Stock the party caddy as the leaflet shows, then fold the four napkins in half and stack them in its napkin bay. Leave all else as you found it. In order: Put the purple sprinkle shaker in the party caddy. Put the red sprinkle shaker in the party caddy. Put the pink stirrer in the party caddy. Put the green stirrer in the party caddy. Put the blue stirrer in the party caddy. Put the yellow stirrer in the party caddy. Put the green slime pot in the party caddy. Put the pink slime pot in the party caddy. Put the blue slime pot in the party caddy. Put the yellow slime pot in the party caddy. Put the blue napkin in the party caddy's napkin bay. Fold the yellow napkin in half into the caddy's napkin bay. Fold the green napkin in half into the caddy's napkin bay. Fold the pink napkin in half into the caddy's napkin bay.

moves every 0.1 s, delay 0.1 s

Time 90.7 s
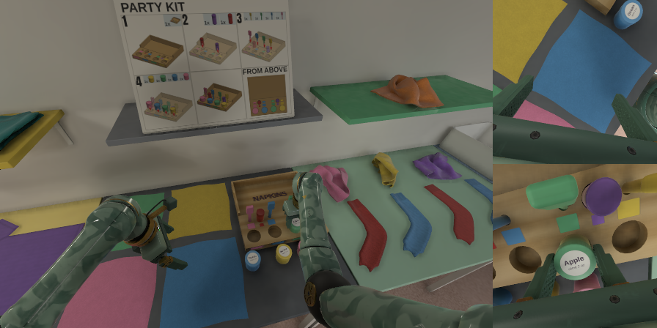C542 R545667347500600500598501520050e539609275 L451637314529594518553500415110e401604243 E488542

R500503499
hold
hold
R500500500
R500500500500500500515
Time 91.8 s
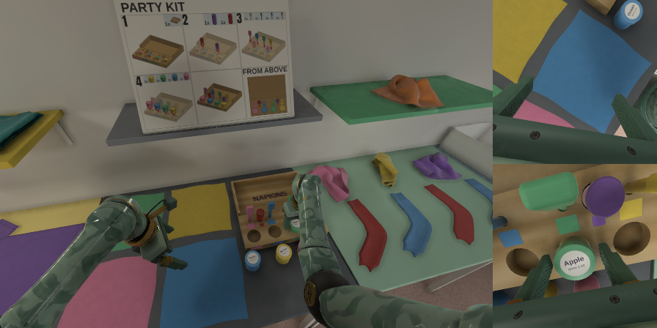C542 R545668347500600500598500520065e539609275 L451637314529594518553500415110e401604243 E488542

R500481499e503502498
R501479495e504503495
R503481489e504505491
R507490478e508510480
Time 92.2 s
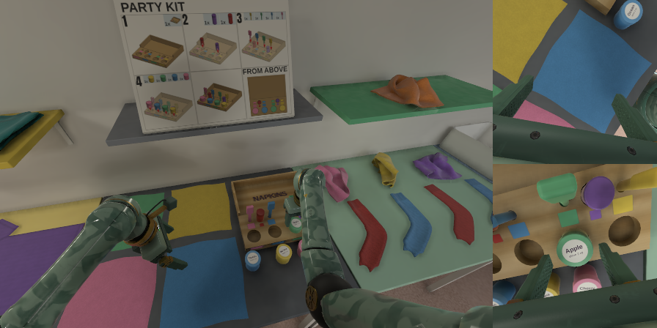C542 R546659345500600500598500520065e540611273 L451637314529594518552500415110e401604243 E488542

R510498467e516515469
R511503462e520516465
R509505464e522513466
R506510475e514508475
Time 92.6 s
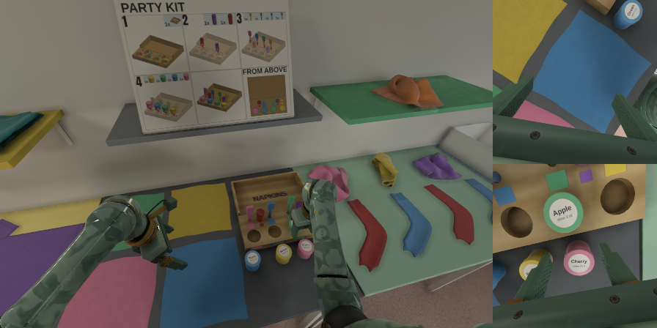C542 R550660330500600501598500520065e548617259 L451637314529594518552500415110e401604243 E488542

R504514487e503503486
R501517495e501501494
R501518498e501501496
R501516499e501501498
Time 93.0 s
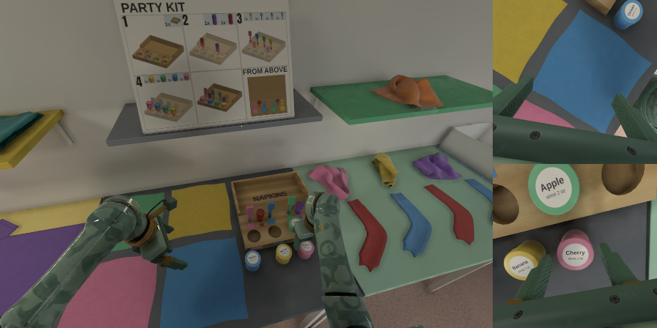C542 R551667327500600500598500520065e549618255 L451637314529594518553500415110e401604243 E488542

R500512500e502501498
R500506500e502500499
hold
hold
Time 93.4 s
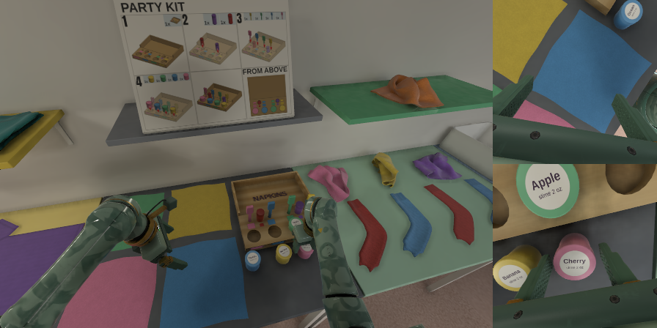C542 R551670327500600500598500520065e550618255 L451637314529594518553500415110e401604243 E488542

hold
R500499500501500500475
hold
hold
hold
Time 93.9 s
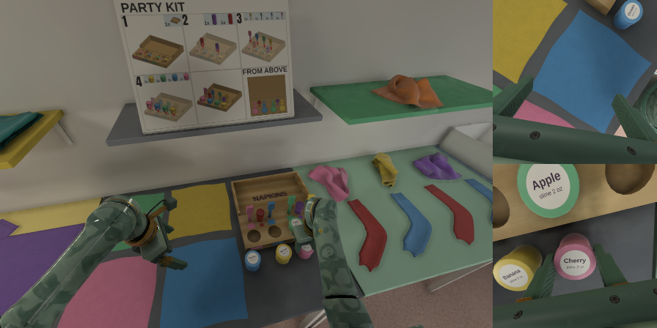C542 R551670327500600501598500520050e549618254 L451637314529594518553500415110e401604243 E488542

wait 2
R500490500
R500479500
R500473500
R498471500e516500507
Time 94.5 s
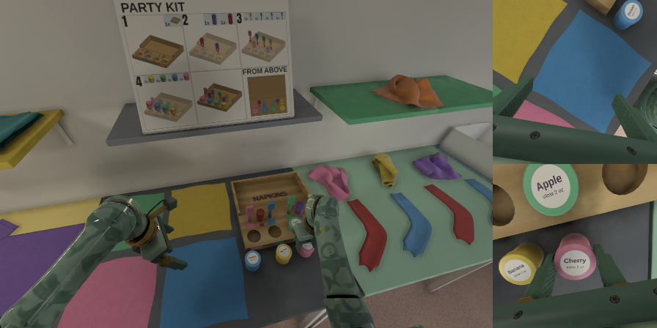C542 R551664327500600501598500520050e551618255 L451637314529594518553500415110e401604243 E488542

R491475502
R482482505
R472491508
R463497510
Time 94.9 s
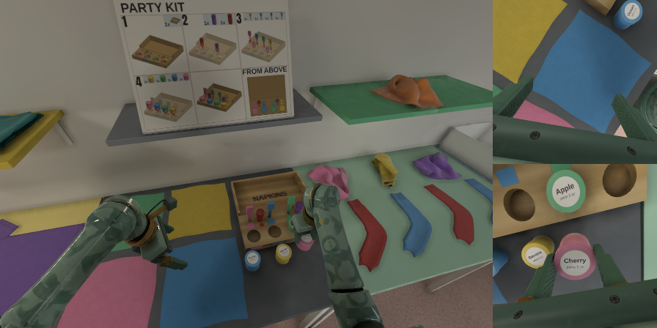C542 R545655329500600501598500520050e551617259 L451637314529594518553500415110e401604243 E488542

R461499510e477494512
R460498510e479493512
R461498510e484493514
R461499510e486492515
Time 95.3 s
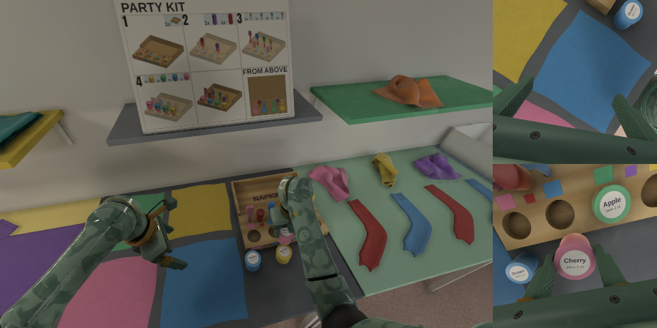C542 R528654333500600500598500520050e542614265 L451637314529594518553500415110e401604243 E488542

R461499511e488491516
R461499510e490491518
R469503507e492492514
R479507505e492494507
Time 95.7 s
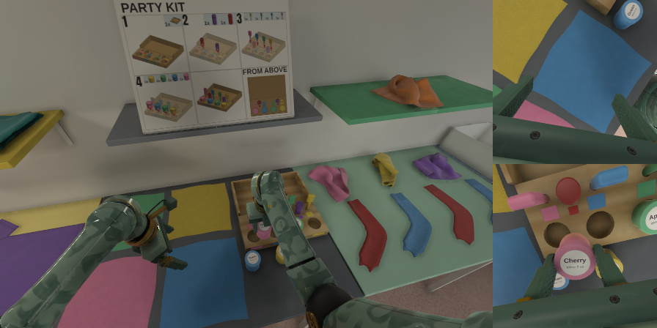C542 R511655338501600500598499520050e538610272 L451637314529594518553500415110e402604243 E488542

R489511503e496497503
R497513501
R501512500
R500509499500500501500
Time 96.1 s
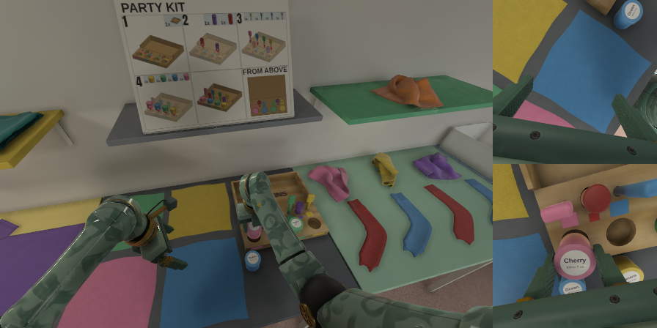C542 R507660339500600500598500520050e536609273 L451637314529594518553500415110e401604243 E488542

R500505499
hold
hold
hold
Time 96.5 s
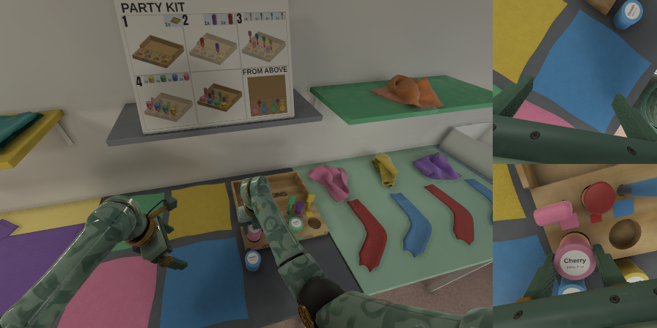C542 R507662339499600500598501520050e535610272 L451637314529594518553500415110e401604243 E488542

R500501500e504501502
R501502499e506501502
R501503499e503501501
R500504499
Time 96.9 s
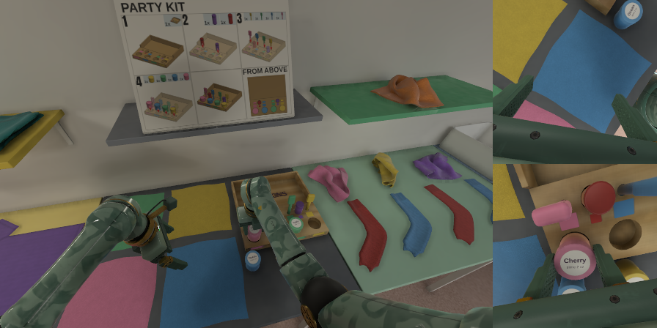C542 R507663339500600500598500520050e537610273 L451637314529594518553500415110e401604243 E488542

R500504500
R500503500
hold
hold
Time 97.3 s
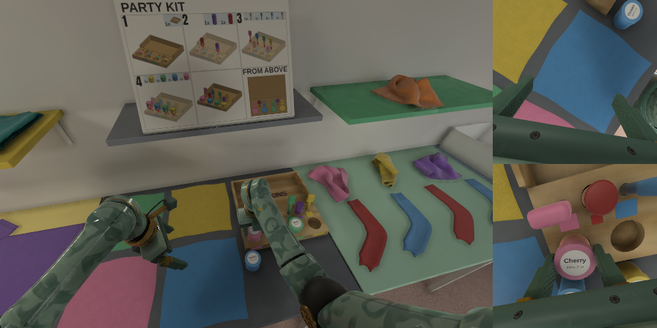C542 R507664339499600500598501520050e537610272 L451637314529594518553500415110e401604243 E488542

hold
R500503500
R500506500
R500507500e502500501
R500506500e504500502
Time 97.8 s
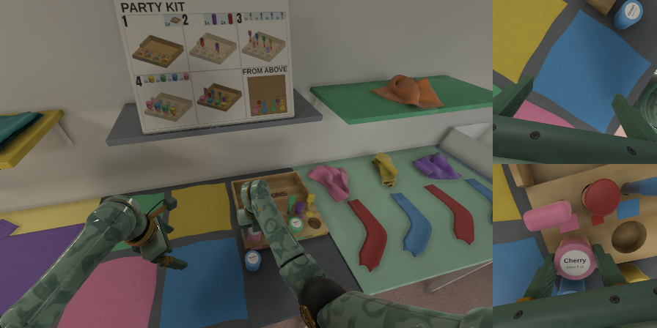C542 R507666339499600500598501520050e537610273 L451637314529594518553500415110e401604243 E488542

hold
hold
R501501499500500500515
hold
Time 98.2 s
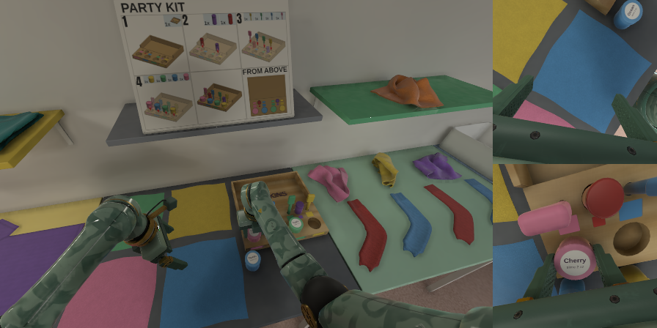C542 R507668339500600500598500520050e537610273 L451637314529594518553500415110e401604243 E488542

R500500500
hold
hold
hold
R500490500
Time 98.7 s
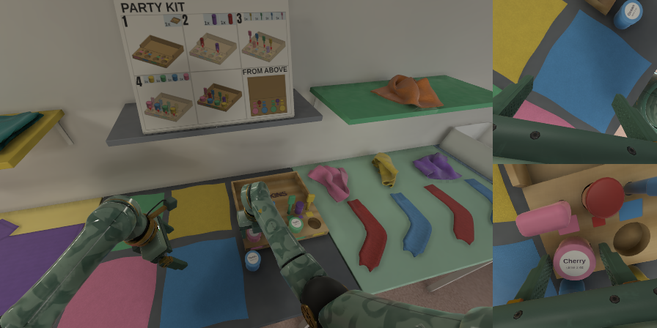C542 R507668339500600500598500520065e537610273 L451637314529594518553500415110e401604243 E488542

R500481499
R500479494
R499481488e509505495
R498490477e511509486
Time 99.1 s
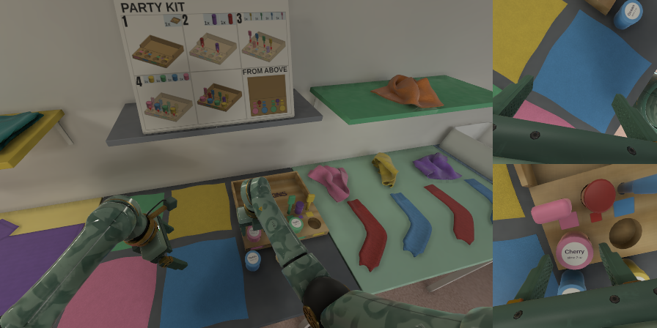C542 R507660337500600501598500520065e539611272 L451637314529594518553500415110e401604243 E488542

R498498465e510512475
R497502460e508512470
R497505461e511510473
R498510474e509506482
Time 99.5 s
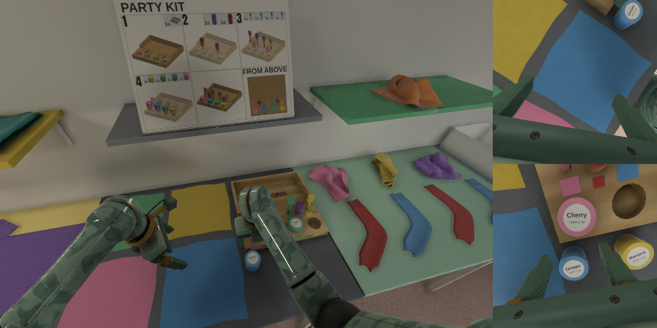C542 R505659323499600501598500520065e544616260 L451637314529594518552500415110e401604243 E488542

R499514487e505503490
R499517494e501502494
R499518498e502501498
R500515499e503500500
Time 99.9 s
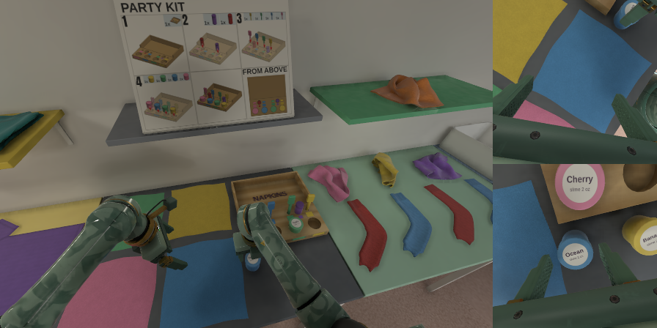C542 R505666317500600500598500520065e545617257 L451637314529594518553500415110e401604243 E488542

R501512499e503500500
R500507499e502500500
R500502500
hold
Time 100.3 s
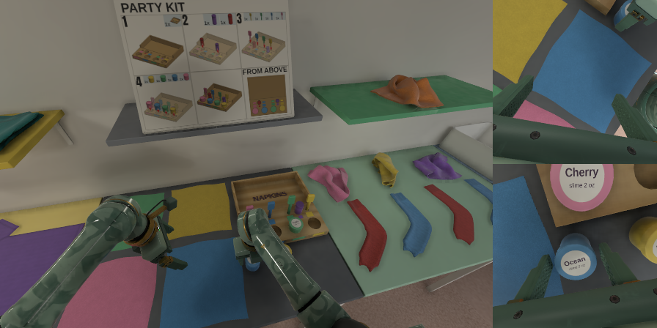C542 R505670317500600500598500520065e546617257 L451637314529594518553500415110e401604243 E488542

hold
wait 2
R500500500500500500475
hold
hold
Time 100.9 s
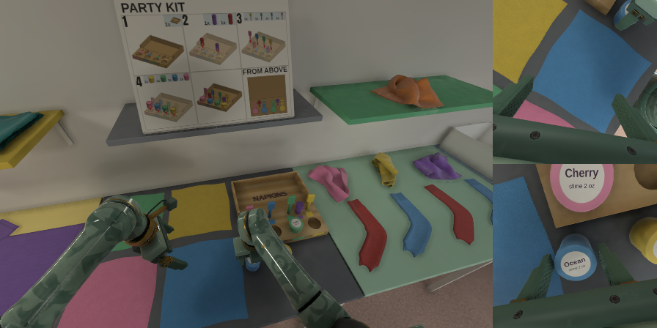C542 R505670317500600500598500520051e546617258 L451637314529594518553500415110e401604243 E488542

hold
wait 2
R500489499e497500498
R500479499e496500498
R500474500e498499502
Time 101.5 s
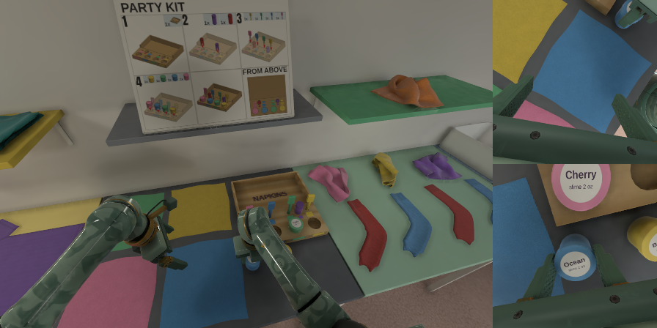C542 R505666317499600500598500520050e545617257 L451637314529594518553500415110e401604243 E488542

R501472501e501499506
R505475506e502498509
R510481512
R517490520
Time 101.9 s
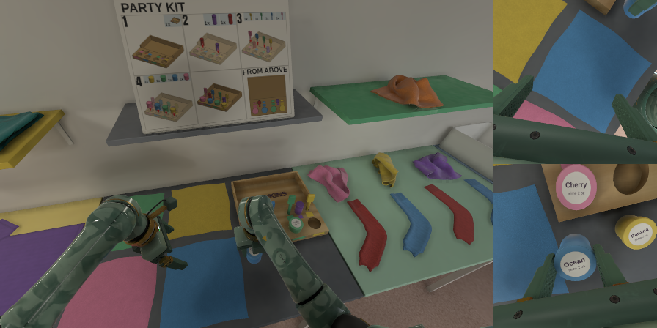C542 R507655320500600500598500520050e546616261 L451637314529594518553500415110e402604243 E488542

R523496528
R525499530
R525499530e509495520
R525499530e509494521
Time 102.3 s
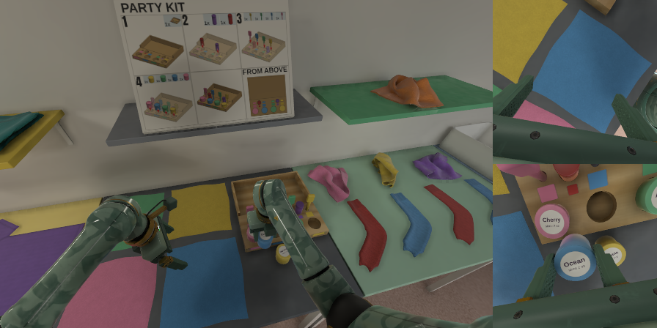C542 R518655332500600500598501520050e550614269 L451637314529594518553500415110e401604243 E488542

R524499529e507493519
R518503522
R512507513
R506511506
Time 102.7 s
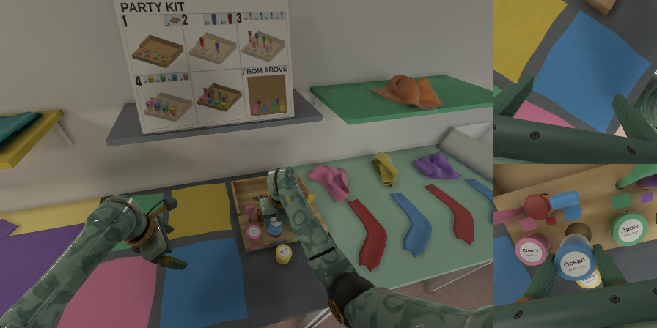C542 R526656342499600500598501520050e551612275 L451637314529594518553500415110e401604243 E488542

R502512502
R500511500
R499509499
R500505499
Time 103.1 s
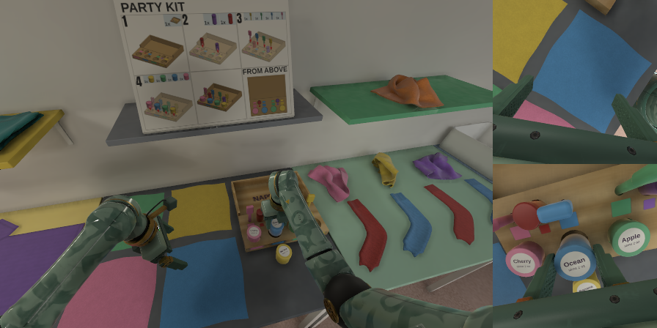C542 R526661343500600500598500520050e549612274 L451637314529594518553500415110e401604243 E488542

hold
hold
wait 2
R499501500
R499503501
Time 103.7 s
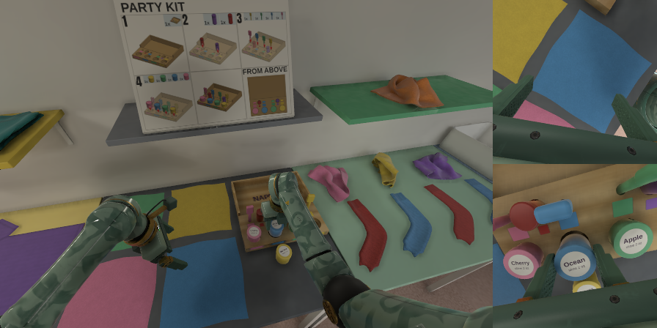C542 R526662343500600500598500520050e548612274 L451637314529594518553500415110e401604243 E488542

R499503501
R500503500
R500504500
R501504500
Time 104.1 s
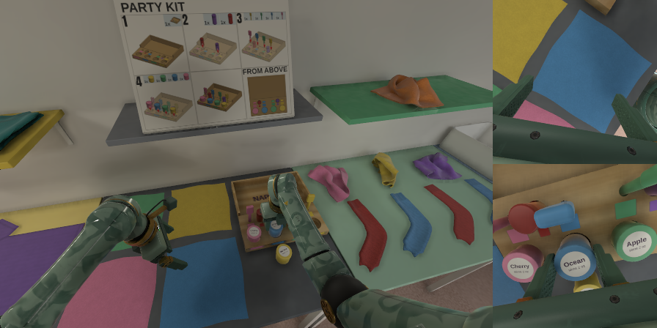C542 R526664343499600500598501520050e547612274 L451637314529594518553500415110e401604243 E488542

hold
R500500499
hold
hold
R500503500
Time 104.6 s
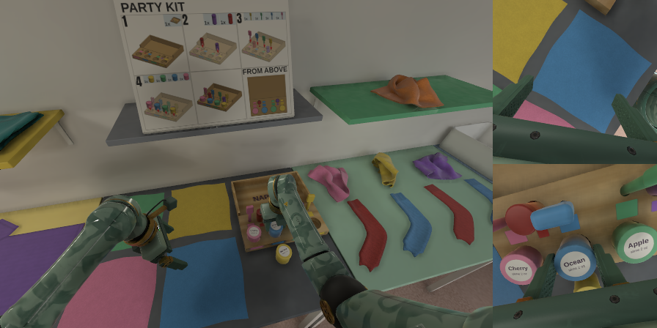C542 R526664343500600500598500520050e547612274 L451637314529594518553500415110e401604243 E488542

R500506500
R500507500
R500506499
R500504499
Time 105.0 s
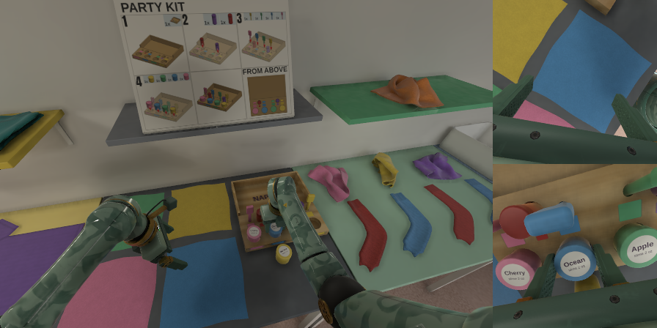C542 R526668343500600500598500520050e546612274 L451637314529594518553500415110e401604243 E488542

hold
hold
R500501500500500500515
hold
hold
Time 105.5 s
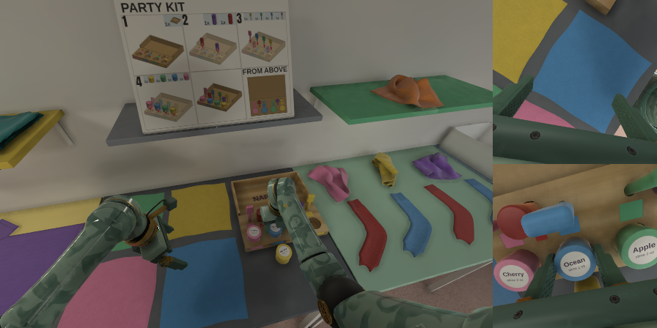C542 R526668343500600500598500520064e546612274 L451637314529594518553500415110e401604243 E488542

hold
hold
hold
R500490499
R500481499
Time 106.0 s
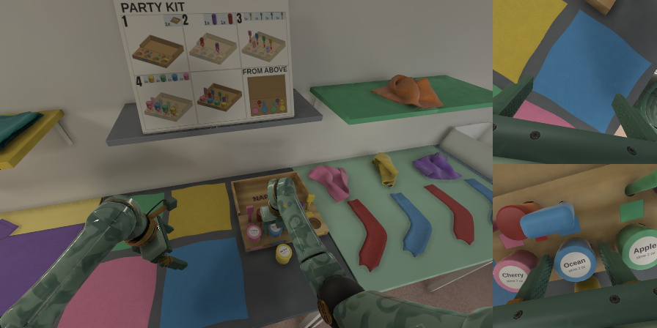C542 R526666343499600500598501520065e546612273 L451637314529594518553500415110e401604243 E488542

R502478495
R503480489
R506489478
R509498467e518512474
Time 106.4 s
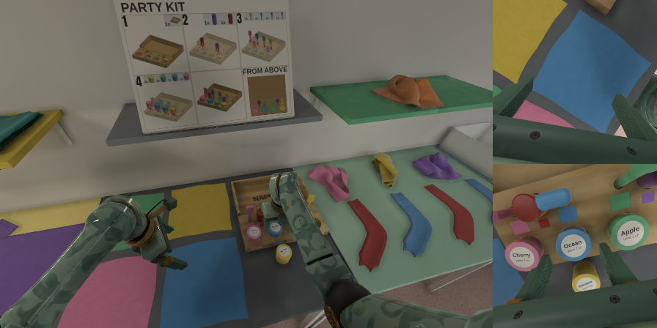C542 R527659338499600501598500520065e550614269 L451637314529594518552500415110e401604243 E488542

R510503462e519512469
R510505463e515509468
R507509474e507506476
R503514487e499503485
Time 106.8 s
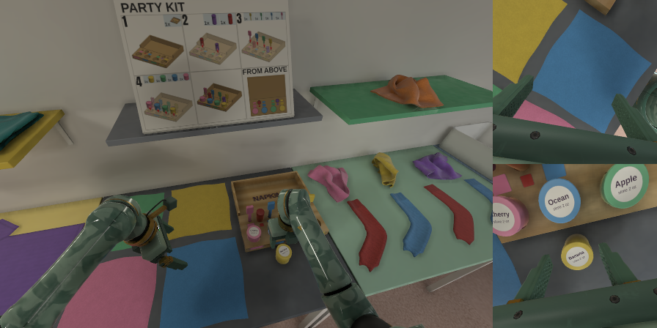C542 R531661324499600501598500520065e556618257 L451637314529594518553500415110e401604243 E488542

R501517495
R501517498
R500516499
R500512500
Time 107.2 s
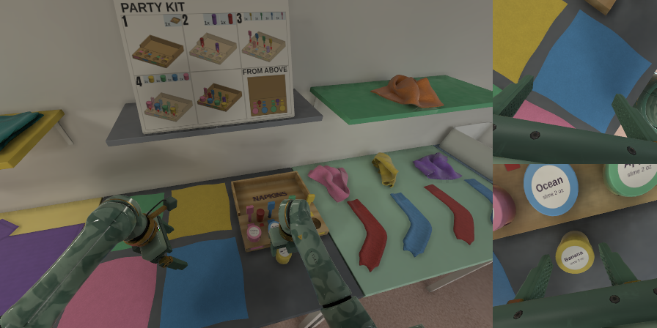C542 R531668323499600500598501520065e553619254 L451637314529594518553500415110e401604243 E488542

R500506499
R500502499
hold
hold
hold
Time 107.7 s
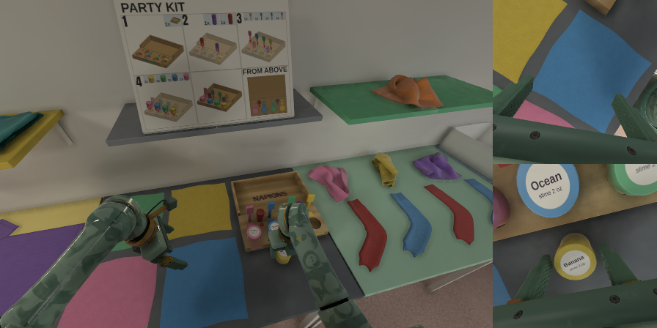C542 R531670323499600500598501520065e552619253 L451637314529594518553500415110e401604243 E488542

hold
R500500500500500500475
hold
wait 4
R500489500
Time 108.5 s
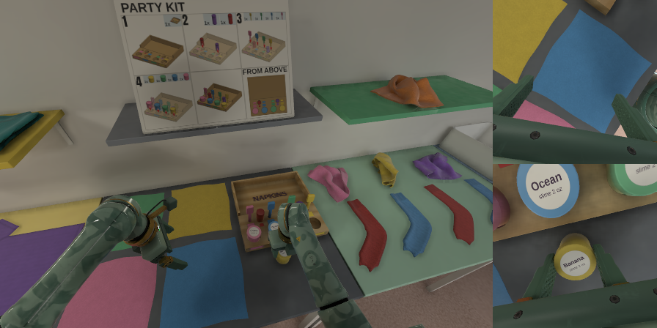C542 R531670323499600500598500520051e552619253 L451637314529594518553500415110e401604243 E488542

R501478500e512500506
R505474502e517499510
R511475505e519498513
R523482511e521497514
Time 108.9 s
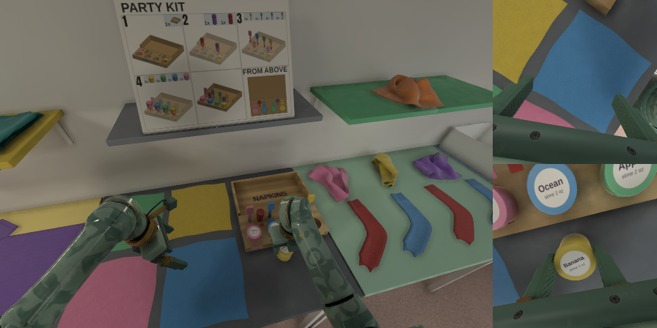C542 R533661323500600501598500520051e558618256 L451637314529594518552500415110e401604243 E488542

R534490516e521496514
R539493518e521496514
R539494519e520495514
R536495521e517494515
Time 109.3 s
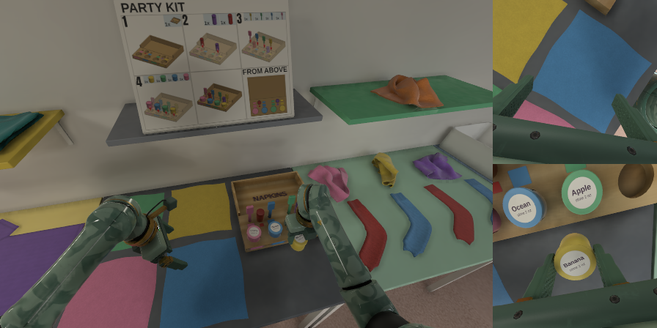C542 R547657330499600500598501520051e567616263 L451637314529594518553500415110e401604243 E488542

R533495523e512492518
R526497527e505491522
R519499531e499490526
R514501531
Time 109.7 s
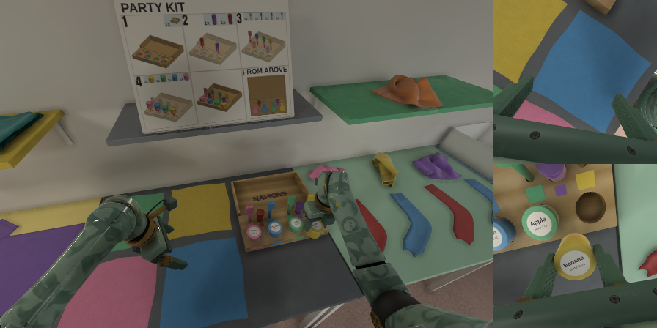C542 R561656342499600500598501520051e570612273 L451637314529594518553500415110e401604243 E488542

R512503528501500499500
R508507518e484495514
R502511507
R500512501
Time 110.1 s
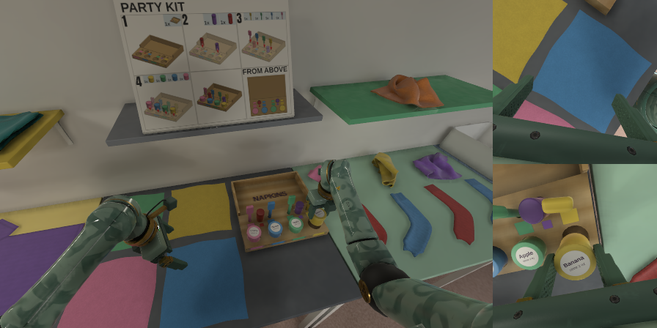C542 R565658351499600500598501520051e565610279 L451637314529594518553500415110e401604243 E488542

R500510499
R499506499
hold
hold
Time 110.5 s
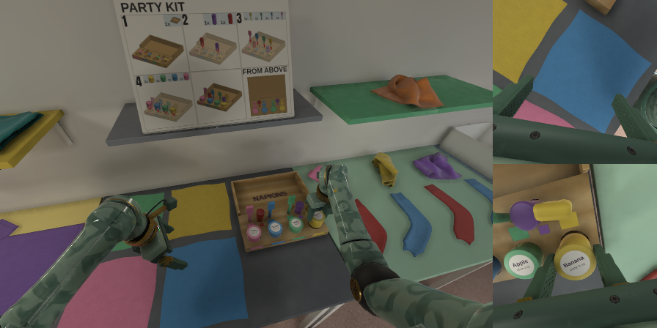C542 R565662352500600500598500520051e564610279 L451637314529594518553500415110e401604243 E488542

hold
R501502499
R501504500
R500504500
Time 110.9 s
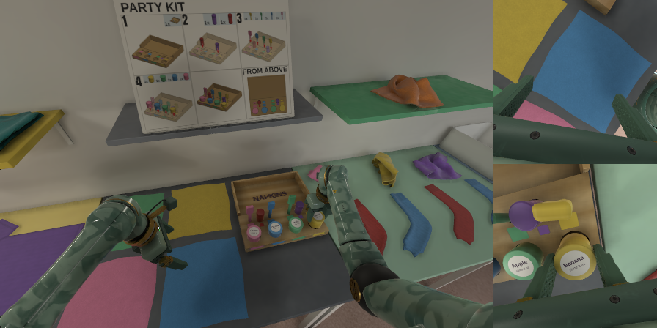C542 R565663351500600500598500520051e563610279 L451637314529594518553500415110e401604243 E488542

R500503500
R501502499
hold
hold
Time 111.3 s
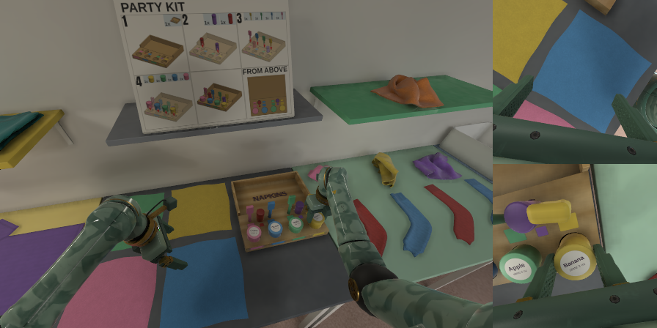C542 R565664351500600501598500520051e563610279 L451637314529594518553500415110e401604243 E488542

hold
R499502500
R499504500
R500504500
R500505500
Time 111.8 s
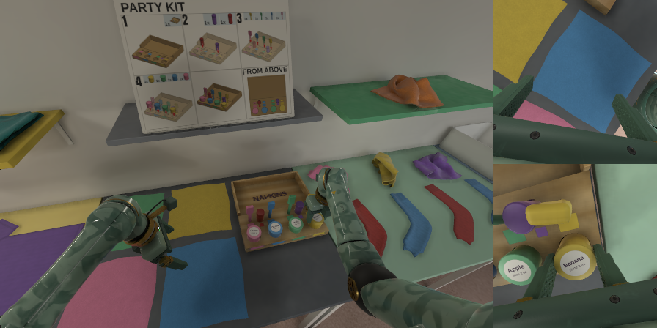C542 R565665352500600500598500520051e562610279 L451637314529594518553500415110e401604243 E488542

R500505499
R500504499
hold
R500500500
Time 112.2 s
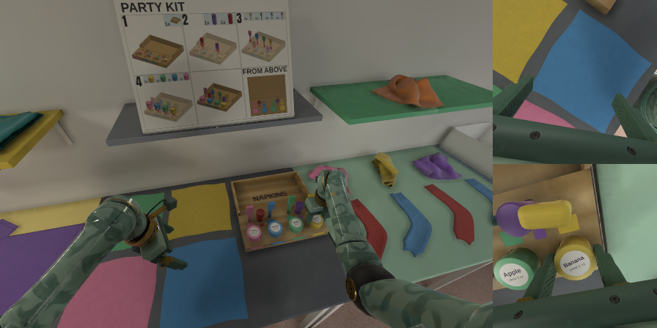C542 R565668351500600500598500520051e561610279 L451637314529594518553500415110e401604243 E488542

hold
hold
R501500500500500500515
hold
hold
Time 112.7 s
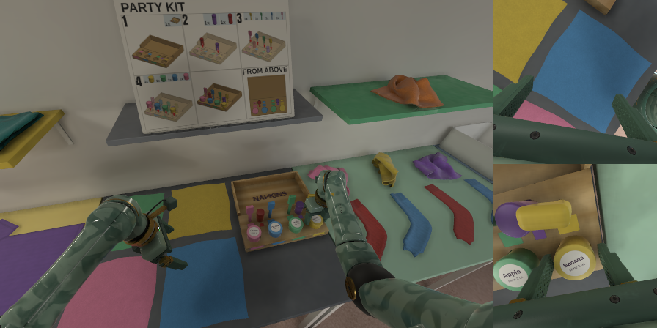C542 R565668352500600500598500520066e561610279 L451637314529594518553500415110e401604243 E488542

hold
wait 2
R500490499
R499479499
R499474499e511499501
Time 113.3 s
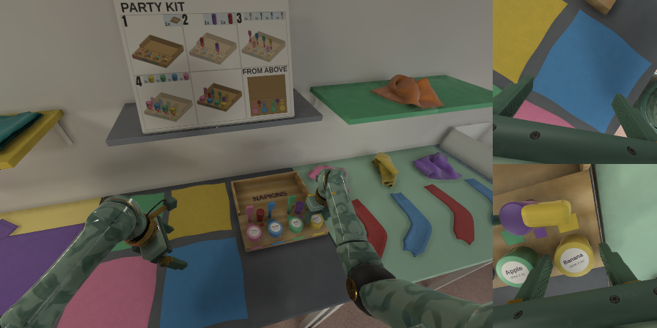C542 R565663351500600501598500520066e563610279 L451637314529594518553500415110e401604243 E488542

R497473498500499500497e514498501 L500500499500500500494
R491476492499495500500 L499499498499502501500
R482479485499490500500 L497499496499503502489
R474483480500486500500 L495500494498504503500
